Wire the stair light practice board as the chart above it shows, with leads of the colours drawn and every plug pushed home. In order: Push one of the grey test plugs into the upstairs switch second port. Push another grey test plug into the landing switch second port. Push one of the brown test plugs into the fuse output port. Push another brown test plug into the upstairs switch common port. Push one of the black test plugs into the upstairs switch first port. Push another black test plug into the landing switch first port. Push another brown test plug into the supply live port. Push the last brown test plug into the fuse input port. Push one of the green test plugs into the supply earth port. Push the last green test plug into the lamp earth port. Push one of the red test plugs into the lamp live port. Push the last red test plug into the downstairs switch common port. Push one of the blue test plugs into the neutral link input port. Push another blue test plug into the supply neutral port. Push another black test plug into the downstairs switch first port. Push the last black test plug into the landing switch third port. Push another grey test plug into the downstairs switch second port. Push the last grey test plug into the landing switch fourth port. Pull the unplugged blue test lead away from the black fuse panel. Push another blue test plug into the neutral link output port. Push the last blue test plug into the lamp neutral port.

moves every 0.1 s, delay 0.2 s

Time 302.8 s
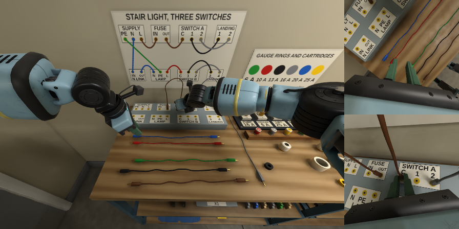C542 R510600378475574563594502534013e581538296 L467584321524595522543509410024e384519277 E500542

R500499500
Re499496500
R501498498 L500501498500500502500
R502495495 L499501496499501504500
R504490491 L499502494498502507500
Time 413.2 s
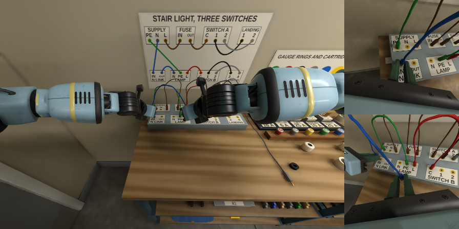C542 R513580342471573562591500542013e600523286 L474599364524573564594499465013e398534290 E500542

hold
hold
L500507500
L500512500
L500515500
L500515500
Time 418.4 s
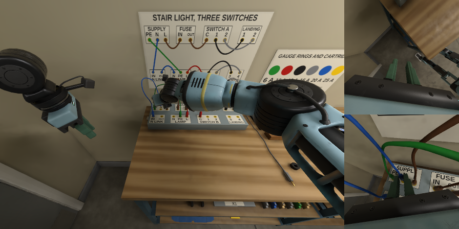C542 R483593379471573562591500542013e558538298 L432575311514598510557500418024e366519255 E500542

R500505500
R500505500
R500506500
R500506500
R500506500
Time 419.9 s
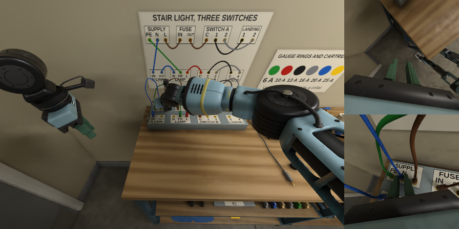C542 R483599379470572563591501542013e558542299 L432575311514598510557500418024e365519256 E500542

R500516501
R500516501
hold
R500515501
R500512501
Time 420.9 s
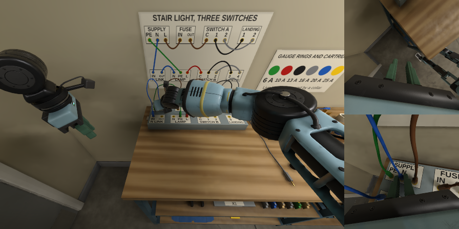C542 R483600379470572563591501542013e558542299 L432575311514598510557500418024e366519255 E500542

R500499501500500500510
R500499501500500500507
hold
hold
L501501500
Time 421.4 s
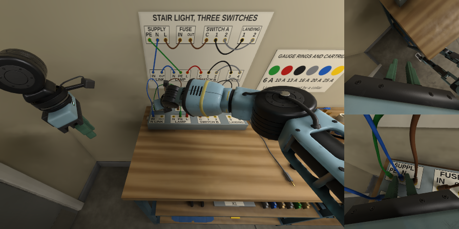C542 R483600379470572563591501542020e558542299 L432575311514598510557500418024e366519255 E500542

R501498498 L504503500
R502496495 L507505500
R504490492 L512508500
R506484488500500500504 L516511500
R510478483 L519512500
R513475478499499500500e524477497 L518511500
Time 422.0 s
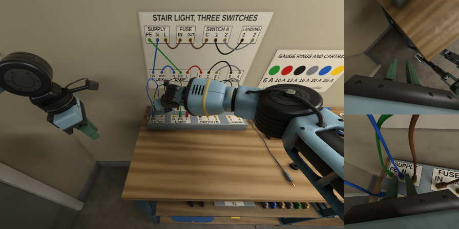C542 R484597376470572563591501542020e562539298 L436577311514598510557500418024e368519259 E500542

R518476474497498498500e527476495 L514509500
R523480471496496497500e531478493 L510507499
R529488468494494495500e537482490
R535493467493492494500e539484488
R538498465492491493500e539487487 L500500501
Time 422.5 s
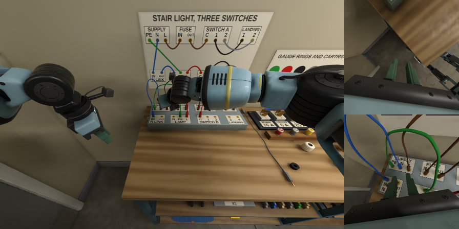C542 R493585363470575559589500546024e579527295 L444583311514598510557500418024e372519264 E500542

R539500465491491493500e538491485
R539499465491491493500e537492483 Le501498500
R540500465491490493500e534493482
R541502464491490492500
R540498464491491492500
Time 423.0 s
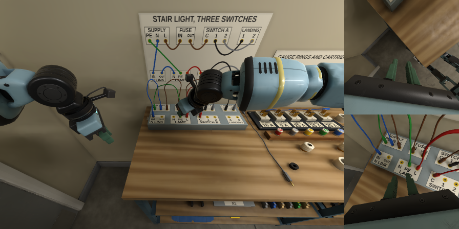C542 R513584344472586543580497560024e599522287 L444583311514598510557500418024e372518264 E500542

R540501464491491492500
R540500465491490493500
R541499465491490493500e529498475
R540499465491491493500
R535499469492492493500
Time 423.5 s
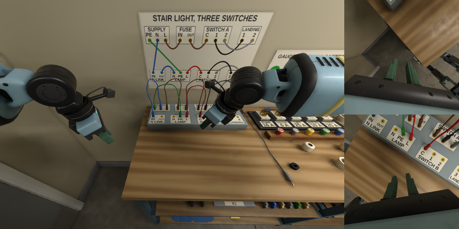C542 R535583325478594524568497573024e616521274 L444583311514598510557500418024e372518264 E500542

R529500474493493494500
R521500482495495496500
R514500489497497498500
R507500494498498499500
R502500498
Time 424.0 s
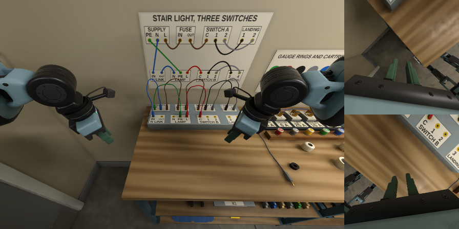C542 R550583312485598512559499581024e625522265 L444583311514598510557500418024e372518264 E500542

hold
hold
hold
B500499500
B500498500
B500496500
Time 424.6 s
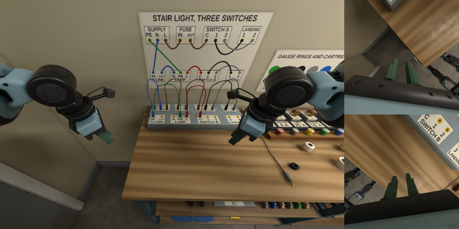C542 R551583311485598510557500582024e625522265 L444583311514598510557500418024e372518264 E500542

B500494500
B500493500
B500492500
B500490500
B499488500
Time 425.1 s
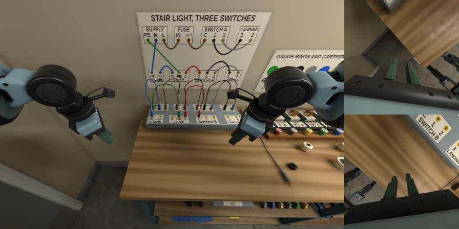C542 R551583311485598510558500582024e625522265 L444583311514598510557500418024e372518264 E500542

B499486500
B500485500
B500484500
B500483500
B499481500
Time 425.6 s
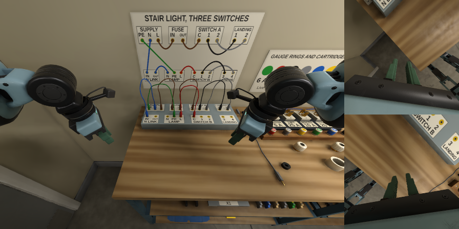C542 R551583311485598510558500582024e626522265 L444583311514598510557500418024e372518264 E500542

B499479500
B499478500
B500477500
B500476500
B499474500
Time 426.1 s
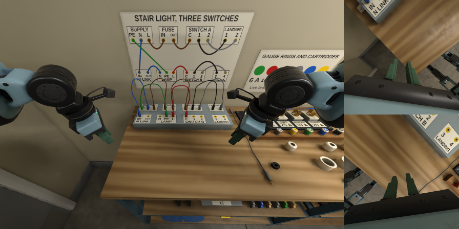C542 R551583311485598510558500582024e626522265 L444583311514598510557500418024e373518264 E500542

B499473500
B499472500
B500470500
B500469500
B499469500
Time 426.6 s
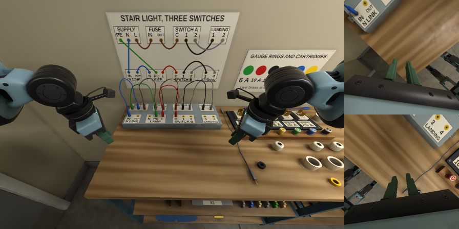C542 R551583311485598510558500582024e626522265 L444583311514598510557500418024e373518264 E500542

B499468500
B499466500
B499465500
B499465500
B499464500
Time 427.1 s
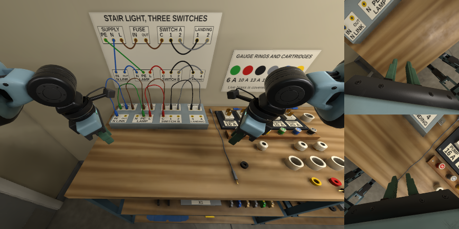C542 R551583311486598510558500582024e627522265 L444583311514598510557500418024e374518264 E500542

B499463500
B499462500
B499462500
B499461500
B499460500
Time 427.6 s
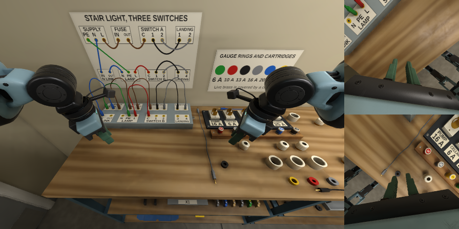C542 R551583311485598510558500582024e627522265 L444583311514598510557500418024e374518264 E500542

B499460500
B499460500
B499459500
B499459500
B499459500
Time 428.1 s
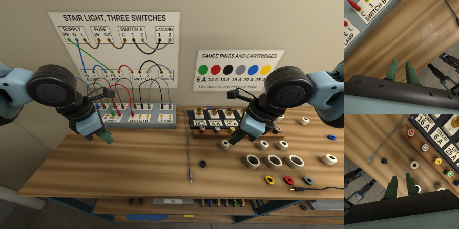C542 R551583311485598510558500582024e627522265 L444583311514598510557500418024e374518264 E500542

B499459499
B499458499
B499458500
B499458501
B499459500
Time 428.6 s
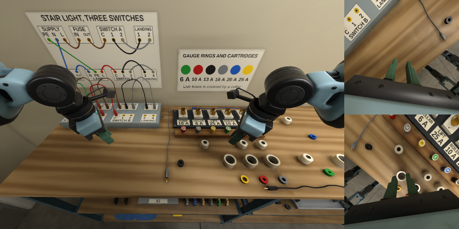C542 R551583311485598510558500582024e627522265 L444583311514598510557500418024e374518264 E500542

B499459500
B499459500
B499459500
B499459500
B499459500
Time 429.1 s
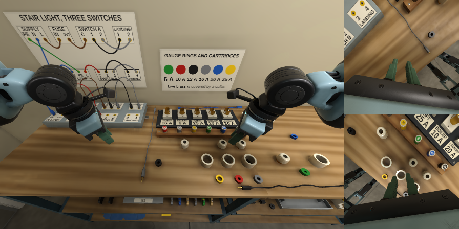C542 R551583311485598510558500582024e627522265 L444583311514598510557500418024e374518264 E500542

B499460500
B499461500
B499461500
B499462500
B499462500
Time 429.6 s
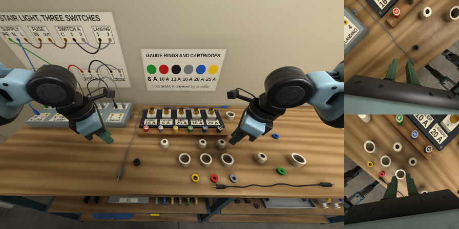C542 R551583311485598510558500582024e627522265 L444583311514598510557500418024e374518264 E500542

B499463500
B499464500
B499465500
B500465500
B500466500
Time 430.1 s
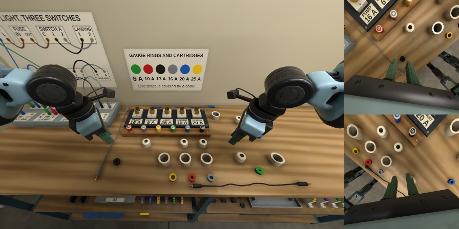C542 R551583311485598510557500582024e626522265 L444583311514598510557500418024e373518264 E500542

B499468500
B499469499
B499469499
B499470500
B499472501
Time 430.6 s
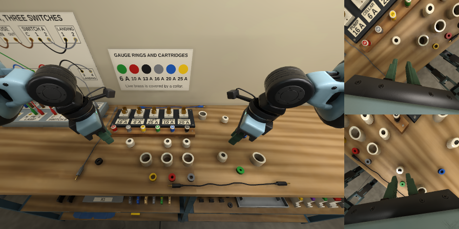C542 R551583311485598510558500582024e627522265 L444583311514598510557500418024e373518264 E500542

B500473500
B500474500
B499476500
B499477500
B499478500
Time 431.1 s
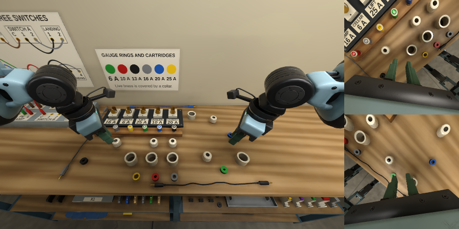C542 R551583311485598510558500582024e626522265 L444583311514598510557500418024e373518264 E500542

B500479500
B500481500
B500482500
B499484500
B499485500
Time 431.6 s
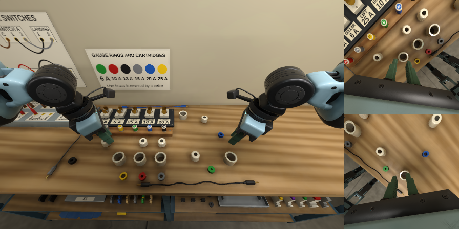C542 R551583311485598510557500582024e625522265 L444583311514598510557500418024e372518264 E500542

B500487500
B500488500
B500490500
B500492500
B500493500
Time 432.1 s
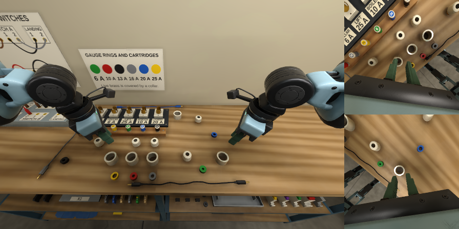C542 R551583311485598510558500582024e625522265 L444583311514598510557500418024e372518264 E500542

B500494500
B500496500
hold
hold
hold
